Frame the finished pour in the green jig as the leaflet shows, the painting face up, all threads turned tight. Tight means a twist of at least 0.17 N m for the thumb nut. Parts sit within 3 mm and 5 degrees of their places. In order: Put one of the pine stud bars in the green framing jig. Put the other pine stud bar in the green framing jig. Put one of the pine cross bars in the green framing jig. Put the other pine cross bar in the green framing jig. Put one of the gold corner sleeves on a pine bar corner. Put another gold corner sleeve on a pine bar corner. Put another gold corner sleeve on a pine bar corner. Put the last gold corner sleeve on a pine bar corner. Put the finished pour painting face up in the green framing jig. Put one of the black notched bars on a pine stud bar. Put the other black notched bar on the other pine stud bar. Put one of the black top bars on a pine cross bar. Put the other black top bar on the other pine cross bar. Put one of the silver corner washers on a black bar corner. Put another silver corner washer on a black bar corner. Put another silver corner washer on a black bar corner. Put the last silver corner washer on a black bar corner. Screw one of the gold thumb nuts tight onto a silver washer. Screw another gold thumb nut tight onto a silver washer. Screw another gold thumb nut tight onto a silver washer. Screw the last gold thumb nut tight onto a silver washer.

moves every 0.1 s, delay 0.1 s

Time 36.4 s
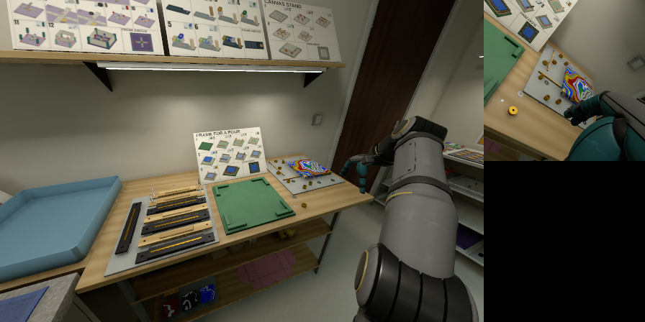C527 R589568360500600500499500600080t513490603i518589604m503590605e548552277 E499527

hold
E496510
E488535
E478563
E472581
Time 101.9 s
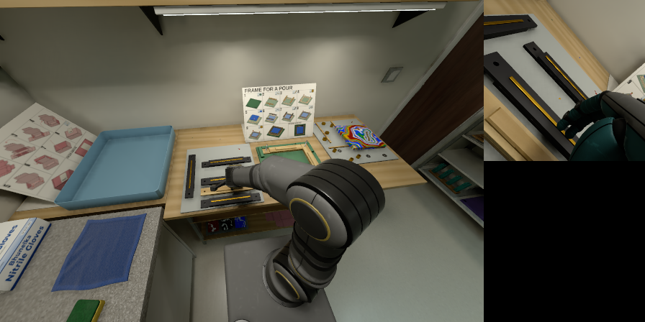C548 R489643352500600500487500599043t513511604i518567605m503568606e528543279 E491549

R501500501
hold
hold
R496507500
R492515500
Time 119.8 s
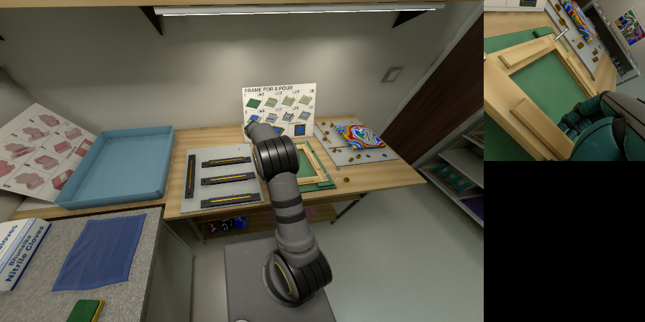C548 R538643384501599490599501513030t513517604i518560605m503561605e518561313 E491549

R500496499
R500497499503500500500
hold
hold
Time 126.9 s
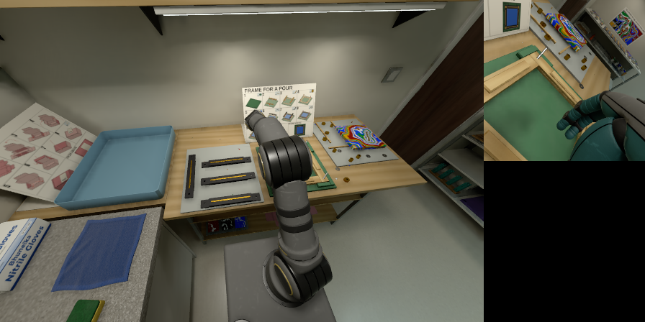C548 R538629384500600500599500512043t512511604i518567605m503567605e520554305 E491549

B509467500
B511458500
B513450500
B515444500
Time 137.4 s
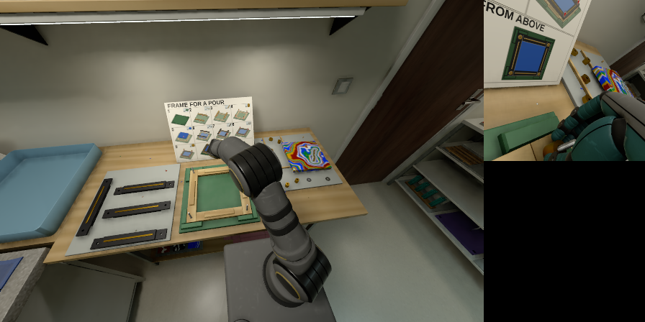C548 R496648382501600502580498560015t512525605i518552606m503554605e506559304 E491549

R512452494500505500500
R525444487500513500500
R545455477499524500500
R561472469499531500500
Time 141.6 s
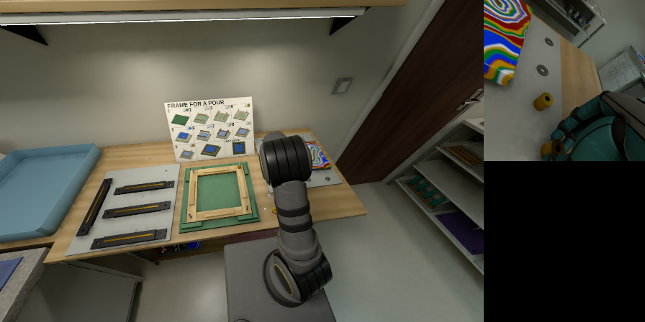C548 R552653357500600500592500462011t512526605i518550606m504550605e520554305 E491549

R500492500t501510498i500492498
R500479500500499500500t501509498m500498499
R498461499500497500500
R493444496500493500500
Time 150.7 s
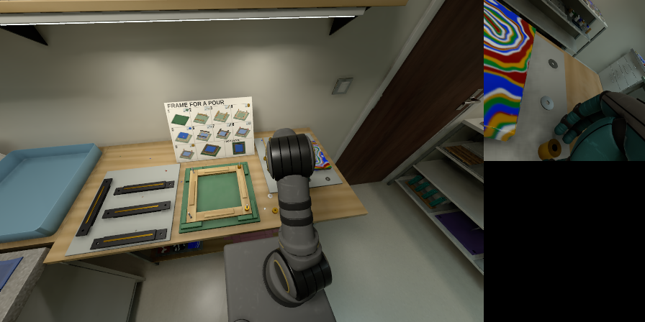C548 R565652363500600500593500462029t513518605i518560606m504560605e524557310 E491549

R500502500
hold
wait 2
Rt500505500i500494500m500495500
hold
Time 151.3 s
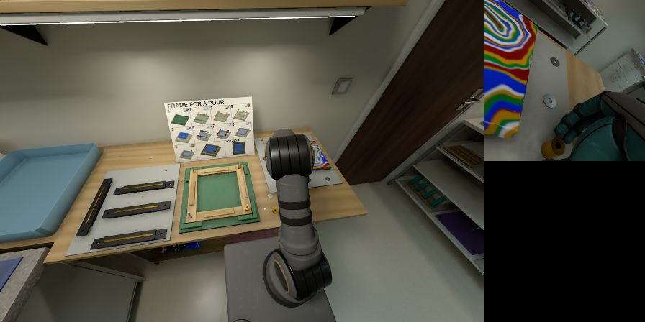C548 R565653363500600500593500462029t513518605i518560606m504560605e523557311 E491549

Rt500505500i500494500
Rt500505500i500494500m500495500
Rt500504500i500494500m500495500
Rt500504500i500494500m500495500
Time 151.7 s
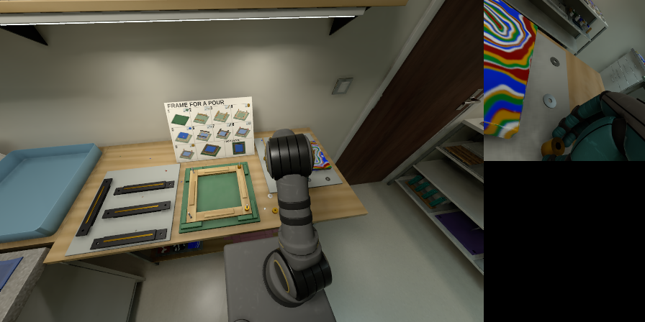C548 R565653363500600500593500462018t513524605i518553606m504555605e523557311 E491549

Rt500501500m500495500
Rt500500499i500499499m500495500
Rt500502499i500498499m500499500
Rt500507498i499495498
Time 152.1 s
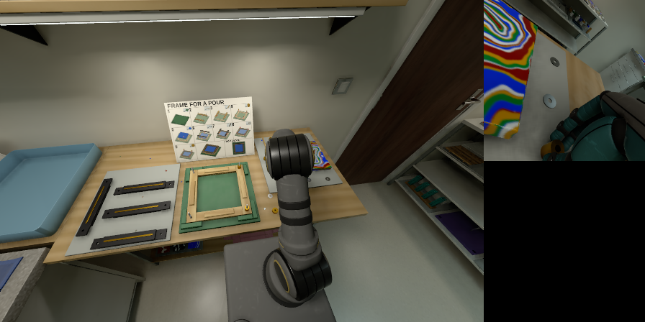C548 R565652363500600500593500462012t513524605i518550606m503549606e523557311 E491549

Rt501512497i499492498m500500499
Rt501509498i499493498
R501491500500499500500m500498498
R501475500500498500500
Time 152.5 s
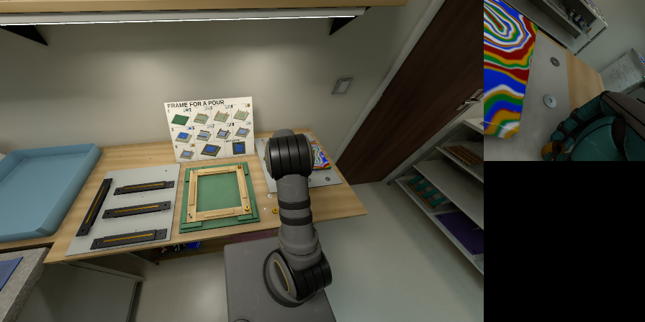C548 R565652363500600500593500462011t512526604i518549606m503550605e523557310 E491549

R496455501500494500500t501508498
R487438501500488500500m500498500
R470436502500482500500t501509498
R449447503500477500500m500497499
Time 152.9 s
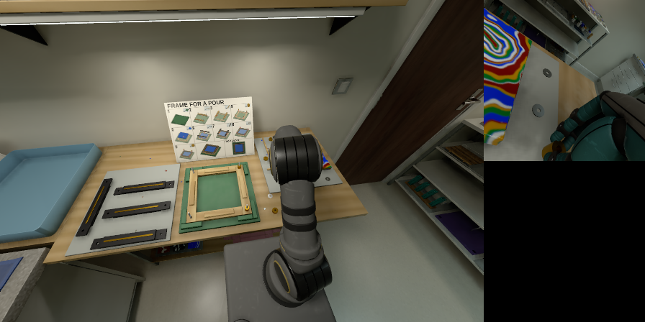C548 R563641363500600500595500468010t513526604i517548606m503550605e524552304 E491549

R431466505500474500500t501510498i500493498
R420483507500471500500t501510497
R414494507500469500500
R412499507500468500500
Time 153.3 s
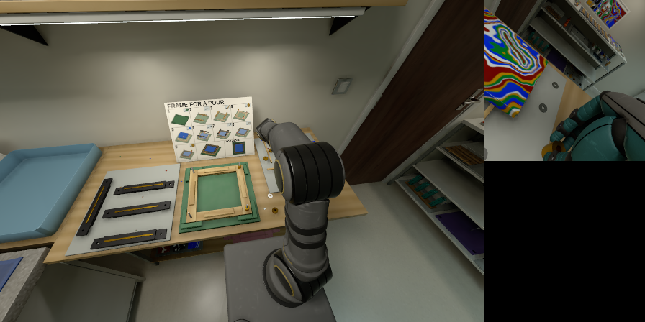C548 R545627365500600500600500494010t513526605i518548606m503550605e524547293 E491549

R412500507500467500500
R412501507500466500500
R412501507500466500500
R412501507499466501500
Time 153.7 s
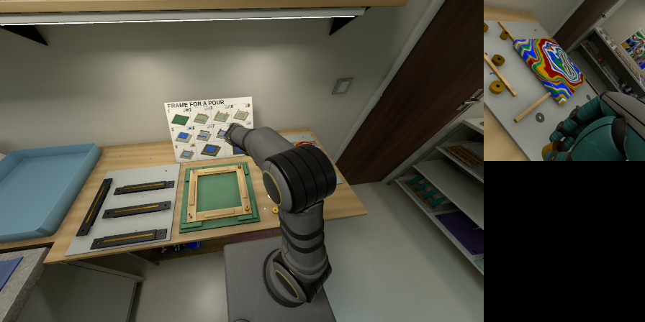C548 R516627367501600501595499530009t513527604i518548606m503550605e519547291 E491549

R412501507499467501500
R413501507500467501500
R413501507500468501500
R412501507500469501500
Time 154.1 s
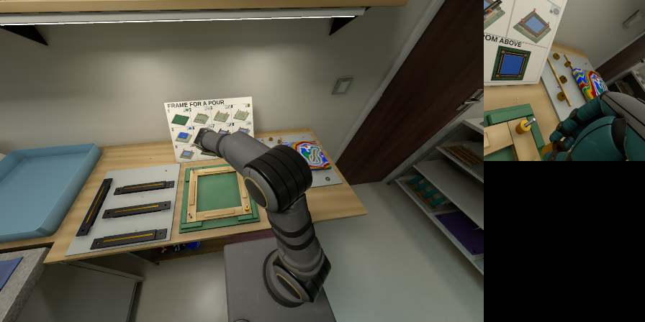C548 R488628370501600500578500563009t513527604i518548606m503550605e512550293 E491549

R413502508500471501500
R413503508500473500500
R422509507500477500500
R438517505501483501500
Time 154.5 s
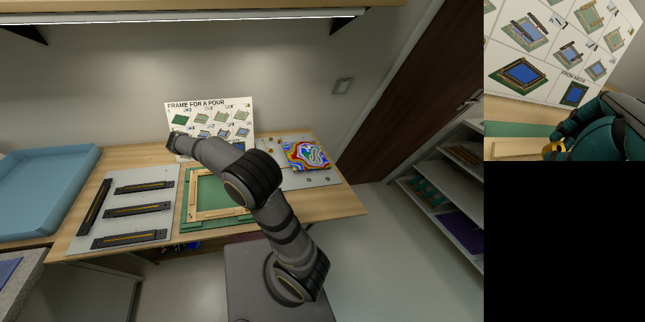C548 R459628372501600500553500585009t513527604i518548606m503550605e502557297 E491549

R459519504501489501500
R479514503
hold
R499502501500499501500
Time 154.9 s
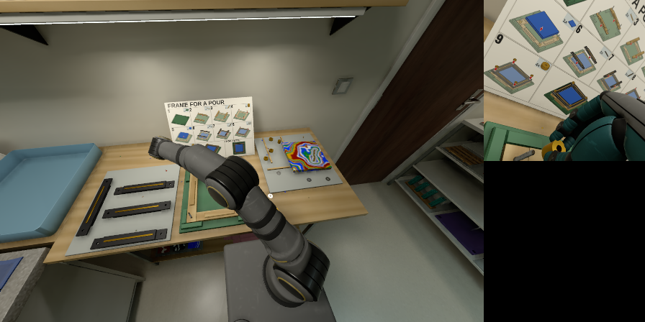C548 R443633373501600500539500592009t513527604i518548606m503550605e495565301 E491549

hold
hold
R500504501502500500500
R498508501504500501500
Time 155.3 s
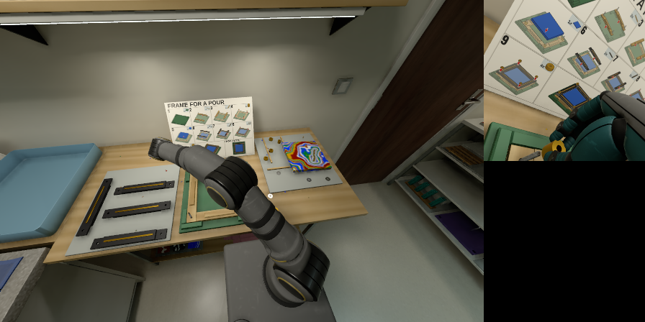C548 R442634373500600500538500593009t513527604i518548606m503550605e494566301 E491549

R498510501504500500500
R499508501
R501507501
R501506501
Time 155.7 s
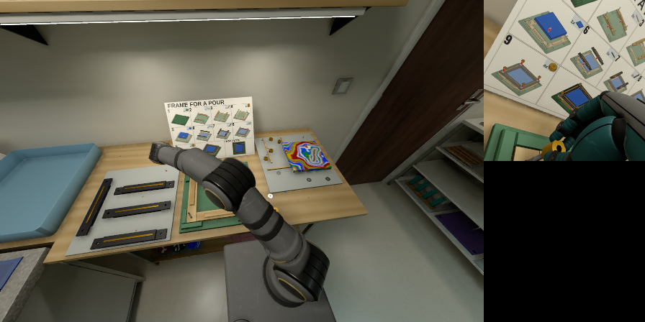C548 R441637374500600504538496593009t513527604i518548606m503550605e493567301 E491549

hold
R501502500
Ri499492497m501496498
hold
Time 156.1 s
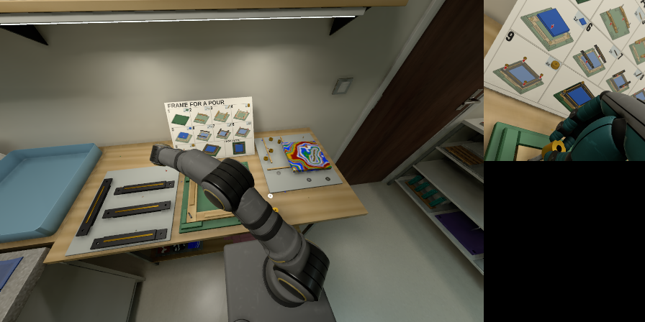C548 R441638374500600504538496593009t513527604i518548606m503550605e493567301 E491549

hold
hold
hold
R502499501
hold
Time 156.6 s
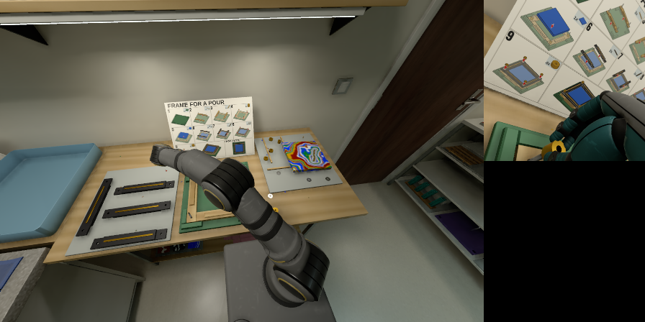C548 R441638374500600504538496593010t513526604i518548606m504550605e493567301 E491549

hold
R501508500
R501516500
R501523500
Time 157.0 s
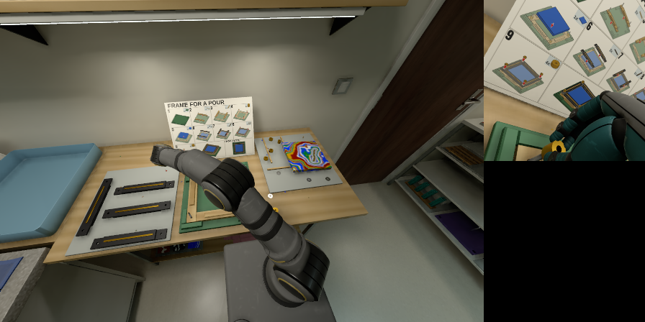C548 R441640374500600504538496593010t513526604i518548606m504550605e492568301 E491549

R501524500
R501520500
R501514500
R501507500
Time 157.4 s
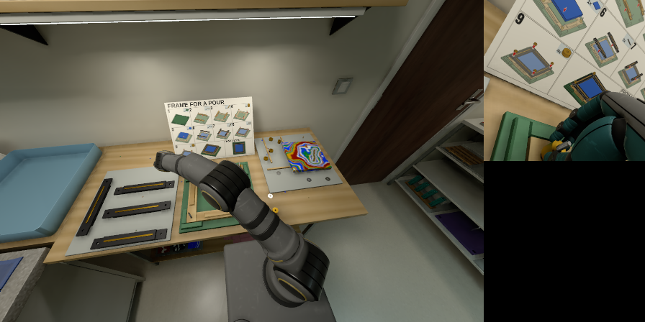C548 R441647374500600504538496593010t513526604i518548606m504550605e491570302 E491549

R501503500
hold
hold
hold
R501499500500501500500t500508498i499495498m500497499
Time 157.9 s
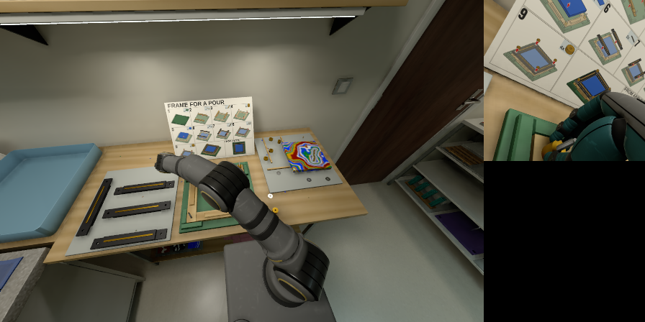C548 R441648374500600504538496593010t513526604i518548606m504550605e490570302 E491549

R501499500500503500500t500503500i500498500m500499500
Rt500499500i500501500m500501500
Rt500499500i500501500m500501500
Rt500498500i500502500m500502500
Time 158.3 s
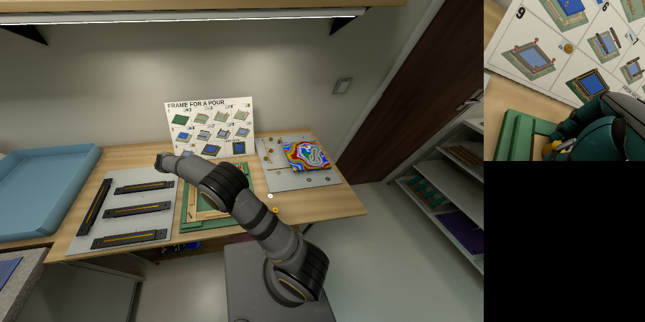C548 R441648374500600504540496592013t512524605i518549606m504551605e490571302 E491549

R501497501t500498500i500502500m500503500
R501485501500499500500t500494500i500507500m500506500
R503469502500498501500t500493500i500511499m500508500
R512452505t500496499i500509499
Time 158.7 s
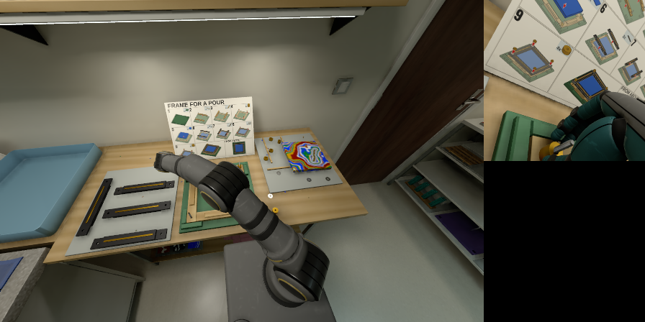C548 R441646374500600504540496592020t512521605i518553606m504555605e490571302 E491549

R524444511500500500500
R543454521500502500500
R559470529499503500500
R570487535499504500500
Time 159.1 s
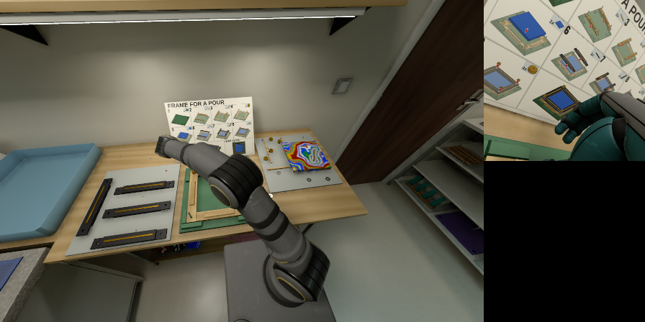C548 R450631378500600504540496592029t512519604i518560605m503560605e497563300 E491549

R575495537499504500500
R577499537499505500500t500500501
R577500537499505500500
R577500537499505500500
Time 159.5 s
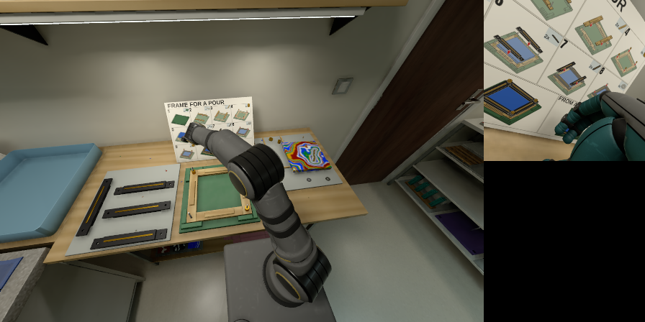C548 R476629391500600503545498589029t512518604i518560605m503560605e508557303 E491549

R577500537500505500500
R577500537500505500500
R577500537500506500500
R577500538499506500500
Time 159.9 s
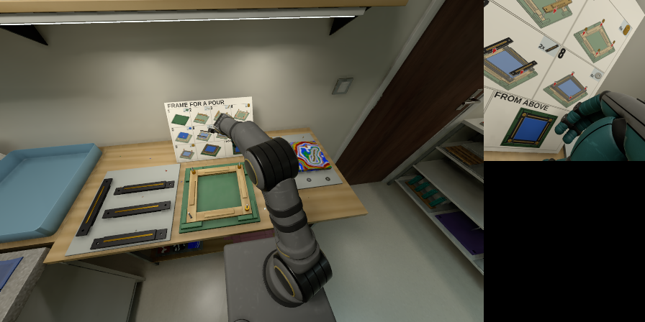C548 R498629401500600502549498587029t512519605i518560605m503560605e514557306 E491549

R576500538499506500500
R577500538499505500500
R576501537500505500500
R577501537500505500500
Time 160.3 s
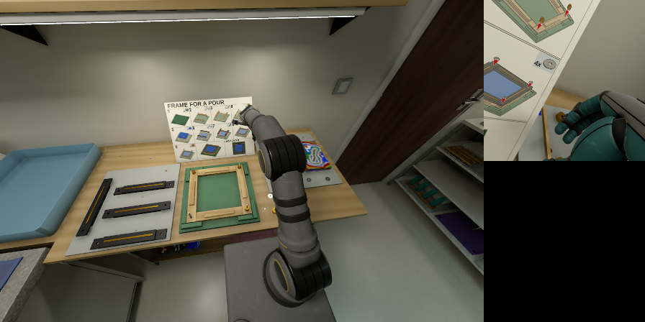C548 R522629413500600501554499584029t512519605i518560605m503560605e521560313 E491549

R576503536500505500500
R574512535500504500500
R567523532500503500500
R550534524500503500500
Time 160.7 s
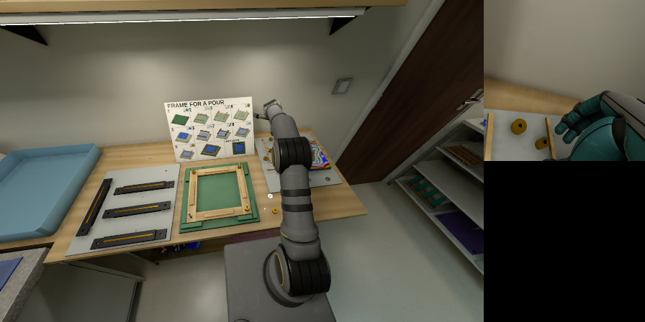C548 R546631424500600500559500581029t512519605i518560605m503560605e530569323 E491549

R531538515
R514530507
R505517502
hold
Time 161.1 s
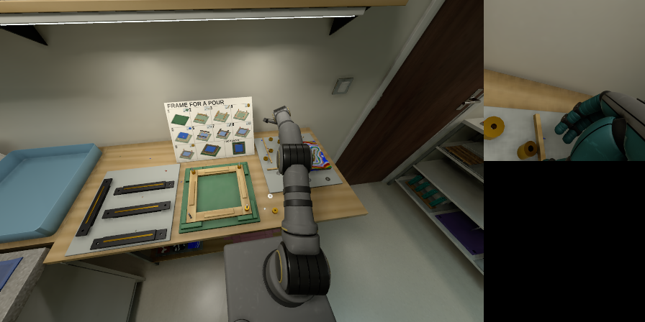C548 R556642429500600500560500580029t512519605i518560605m503560605e536581330 E491549

hold
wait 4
R499500500
hold
hold
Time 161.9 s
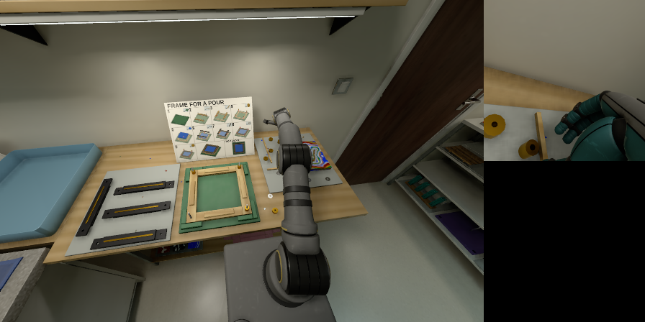C548 R556643429500600500560500580029t512519605i518560605m503560605e536581330 E491549

hold
R498506503
R496513507
R496520507
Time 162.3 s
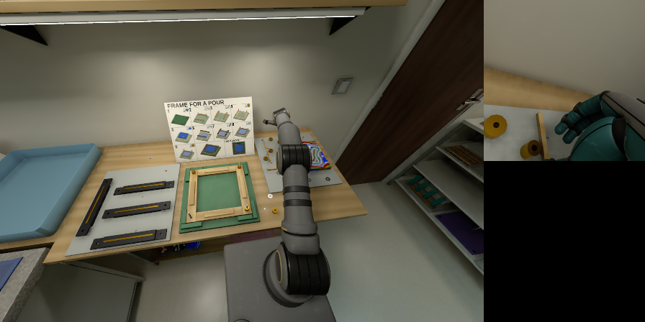C548 R556644430500600500560500580029t512519605i518560605m503560605e536581330 E491549

R497523506
R498521503
R499517501
R500510500
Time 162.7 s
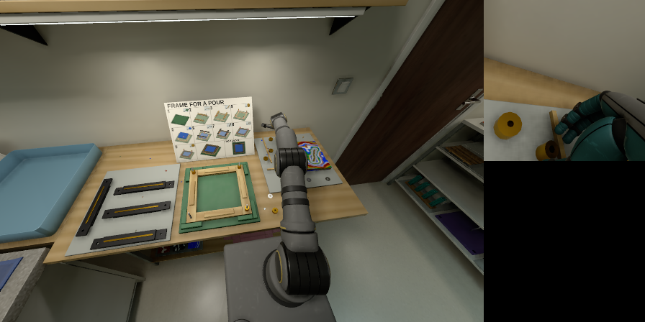C548 R555651431500600500560500580029t512519605i518560605m503560605e535587332 E491549

hold
hold
hold
Rt500504499i500498500m500498500
Rt500506499i500496500m500496500
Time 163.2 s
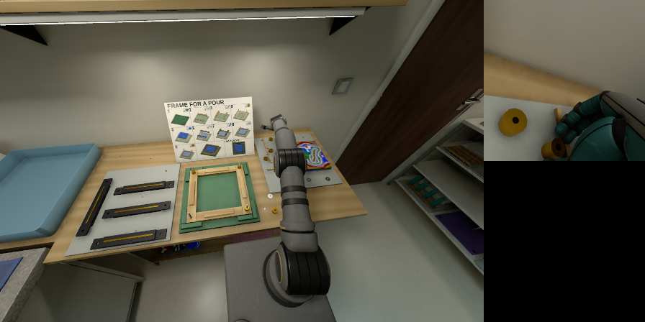C548 R555652432500600500560500580028t512519605i518560605m504560605e535588332 E491549

Rt500505500
Rt500503500i500496500m500496500
Rt500503500i500496500m500496500
Rt500503500i500496500m500496500
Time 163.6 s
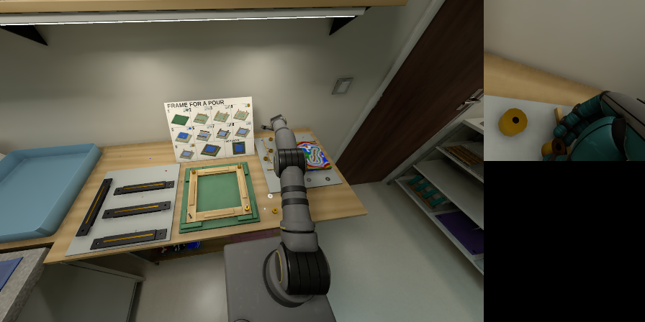C548 R555653431500600500560500580018t513524604i518555605m504555605e535588332 E491549

Rt500503500i500496500m500496500
Rt500503500i500496500m500496500
Rt500504500i500496500m500496500
Rt500499500i500501500m500495500
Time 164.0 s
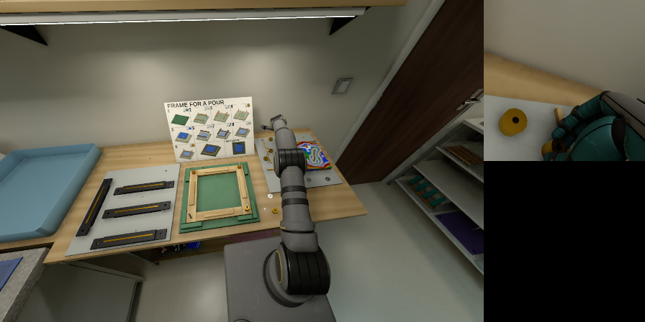C548 R555653431500600500560500580013t513526604i518552605m504551605e535588332 E491549

Rt500502500i499499500m500500499
Rt501506498i499496499m500500499
Rt501510497i499494498m500500499
Rt500507498i500496499
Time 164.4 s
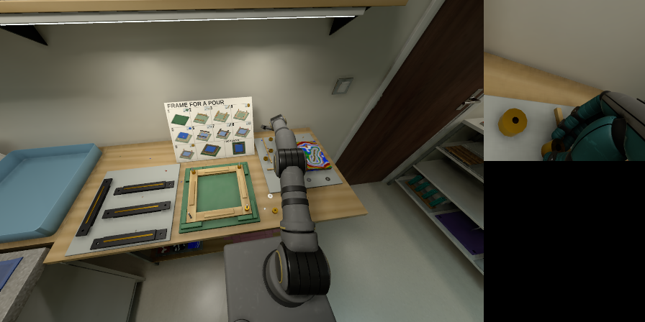C548 R555652431500600500560500580012t513527604i518552606m503551605e535588332 E491549

R500497500i500495498m500497499
R500483500
R499464499
R494443493500499500500
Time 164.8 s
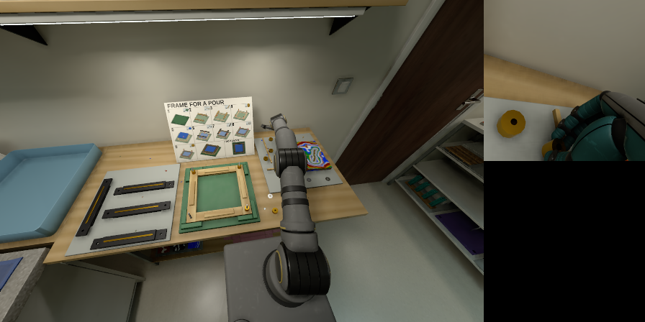C548 R555648431500600500560500580010t513527604i518551605m503550605e535586332 E491549

R486432484500498500500
R471440468499497500500e490441467
R458456453499497500500e484435456
R447476441499496500500t500508498e479438449
